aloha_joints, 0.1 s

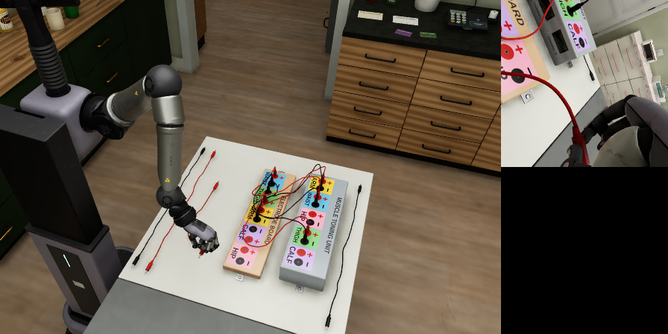R joints 4 137 54 126 -44 36 14, -116 -518 155, -28 -4 -96, 14 -99 0, 1, tips 18 29 91, 16 47 91, 6 38 53, -8 37 46. Torso joints 825. Base. Camera -745 -886 1185, 68 25 -69, 35 -94 1
[0.071, 2.398, 0.944, 2.198, -0.776, 0.631, 0.246, 0.01, 0.018, 0.029, 0.091, 0.016, 0.047, 0.091, 0.006, 0.038, 0.053, -0.008, 0.037, 0.046, 0.825, 0.000, 0.000, 0.000]

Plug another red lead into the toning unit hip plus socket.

[0.106, 2.471, 1.048, 2.098, -1.084, 0.493, 0.643, 0.00, 0.020, 0.054, 0.073, 0.022, 0.025, 0.073, 0.006, 0.038, 0.053, -0.008, 0.037, 0.047, 0.825, 0.000, 0.000, 0.000]
